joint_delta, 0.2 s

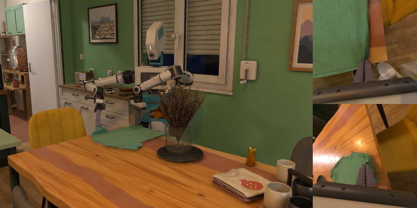R joints 57 70 -65 116 -119 57 -75, 532 -278 826, 55 21 -81, -66 -49 -58, 3. L joints 105 -3 -112 104 -78 60 -111, 304 -80 792, -4 -7 -100, -53 -84 8, 4. Torso joints 278. Base. Camera 2194 561 1342, -95 -25 -20, -25 97 0

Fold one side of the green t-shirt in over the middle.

R532444494481486575495497 L494521502507502491486502 B500500500
